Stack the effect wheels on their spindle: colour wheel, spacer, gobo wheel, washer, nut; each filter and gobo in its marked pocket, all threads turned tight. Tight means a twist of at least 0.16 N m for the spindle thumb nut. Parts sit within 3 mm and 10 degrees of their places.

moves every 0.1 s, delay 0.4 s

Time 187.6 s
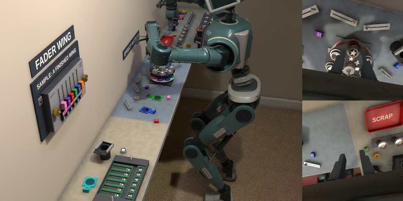C532 R522723813500600500523500597032e578692857 L494737717503600499522501598033e504688644

L491500444499489503500e531505458
L491500444499489503500e532507462
L491500443498489503500
L490500443498489503500
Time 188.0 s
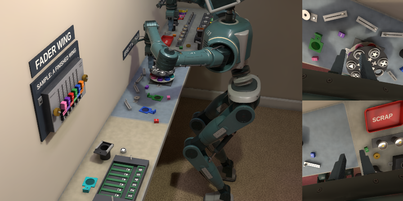C532 R522723813500600500523500597032e578692857 L490734697499600498508502600033e513689627

L490500443499490503500
L490500444499490503500
L491500444499489503500
L491500443499489503500
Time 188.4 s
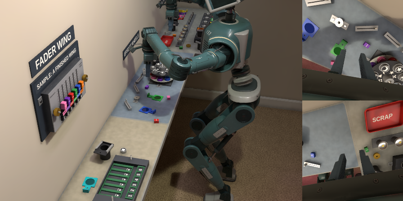C532 R522723813500600500523500597032e578692857 L487734676496600497494503600033e523692615

L491500444499489503500
L490500443498489504500
L490500443498489504500
L490500443499489503500
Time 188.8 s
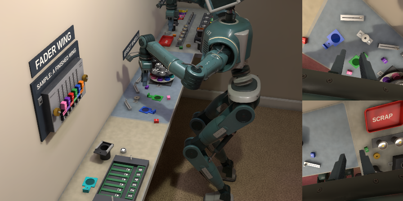C532 R522723813500600500523500597032e578692857 L483734649492600495477503597033e540698603

L490500444499489503500
L490500443498489503500
L491499443498490504500
L491499443499490504500
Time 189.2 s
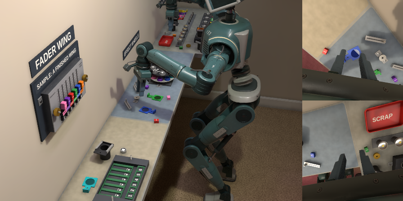C532 R522723813500600500523500597032e578692857 L479734625488599491461503592033e549701599

L490500443499489504500
L490500443499489503500
L490499444498489503500
L490499443498489503500
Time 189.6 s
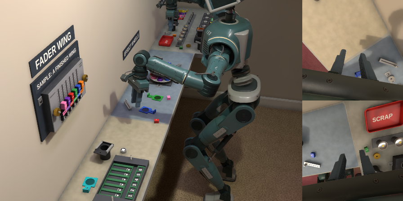C532 R522723813500600500523500597032e578692857 L475733601485598488448503585033e553702597

L490502445498489504500
L491510453499490503500
L493517464499493503500
L495521480
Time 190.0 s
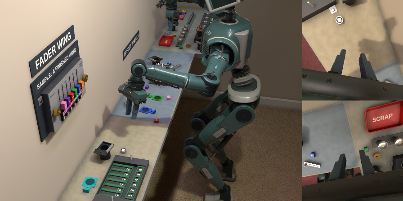C532 R522723813500600500523500597032e578692857 L472733580484598485436502577033e552702598

L497520492499499501500
L499512499
L500505500
hold
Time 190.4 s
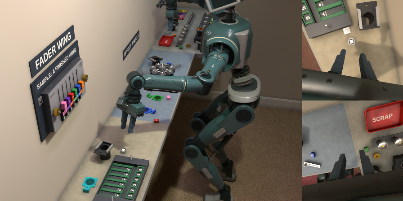C532 R522723813500600500523500597032e578692857 L469738562482597482427500569033e547701600

hold
hold
hold
L498506499
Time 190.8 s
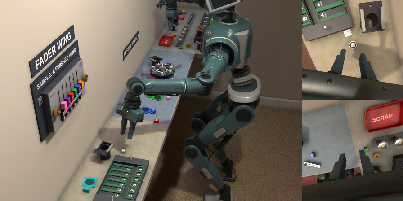C532 R522723813500600500523500597032e578692857 L468743561482597481427500569033e547702599

L497514498
L495523496
L494529495
L495527495
L496521496
L497514497
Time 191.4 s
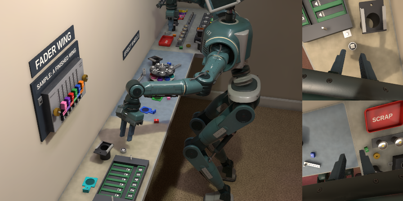C532 R522723813500600500523500597032e578692857 L467748560482597481427500569033e546702600

L498510498
L499506500
L500502500
hold
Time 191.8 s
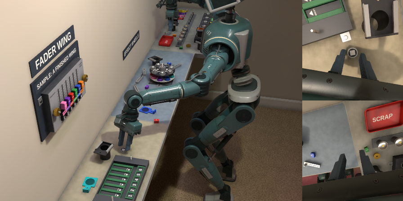C532 R522723813500600500523500597032e578692857 L466757559482597481427500569033e543704601

L500499500500499500482
hold
hold
hold
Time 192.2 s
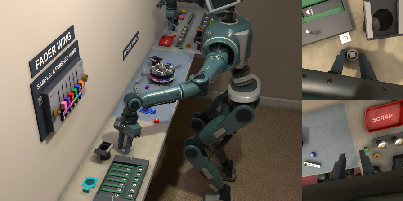C532 R522723813500600500523500597032e578692857 L465759558482597481427500569033e543704601

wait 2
L501491501
L503481503
L507467507
L509456509
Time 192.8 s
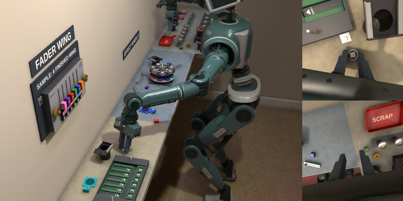C532 R522723813500600500523500597032e578692857 L465759558482597481427500568025e543704601

L511450513
L511452518
L513463530
L514477542500499499500
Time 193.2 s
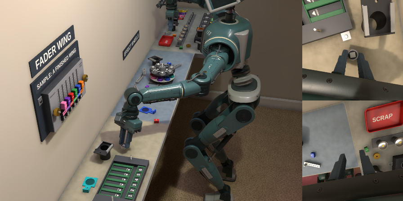C532 R522723813500600500523500597032e578692857 L467749560482596481427500568024e546702600

L515490550500498499500
L514498553501497499500
L514502554
L514502555501498500500
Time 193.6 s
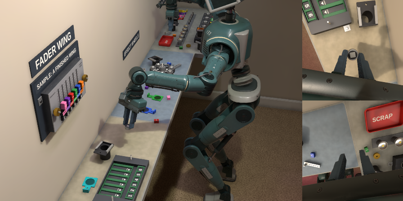C532 R522723813500600500523500597032e578692857 L472731570482596480426500568025e552701598

L514502555501497499500
L513502555501497499500
L513502556501498499500
L514501555501498499500
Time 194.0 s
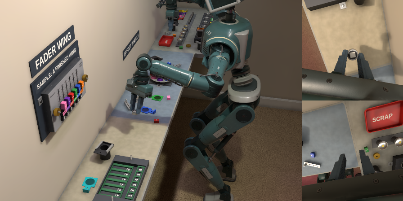C532 R522723813500600500523500597032e578692857 L477729589483596479424500566024e557702596

L514501555501498499500
L513502555501497500500
L513502555
L514501555501498499500e474495510
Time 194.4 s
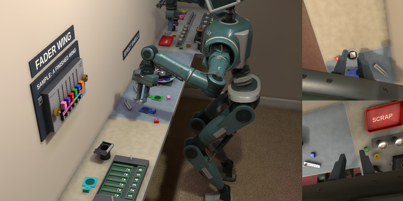C532 R522723813500600500523500597032e578692857 L484729614484596479422500562024e556702597

L514501554501497499500e470492513
L513501554e466491516
L513501554500498499500e461491521
L514500554500497499500e459490525
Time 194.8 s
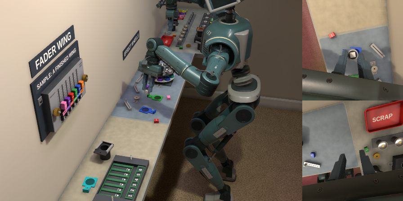C532 R522723813500600500523500597032e578692857 L488729634484596478420500560024e550701598

L514500554e460486528
L514500553501497500500e464477532
L513500553501497500500e468469535
L513500553500497500500e471463540
